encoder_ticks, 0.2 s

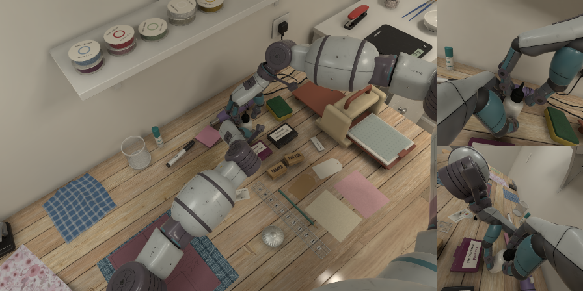R joints -37 121 67 87 127 -56 -54, 805 -337 112, 2 -1 -100, 38 93 0, 32, tips 22 32 153, 30 84 154, 6 84 154. L joints 100 7 -77 92 17 -64 122, 804 -332 48, 21 -73 -66, -96 -29 1, 39, tips 21 -27 153, 29 -86 154, 5 -87 154. Torso joints 280. Camera 253 124 974, 49 -30 -82, -60 -80 -6
1622,3424,2812,3032,3498,1412,1438,32,22,32,153,30,84,154,6,84,154,3190,2127,1167,3092,2241,1322,3437,39,21,-27,153,29,-86,154,5,-87,154,280

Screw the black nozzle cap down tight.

1575,3482,2859,2925,3585,1237,1172,29,22,34,153,30,81,154,6,82,154,3190,2128,1167,3092,2241,1323,3437,25,24,-58,144,29,-63,147,6,-75,150,280
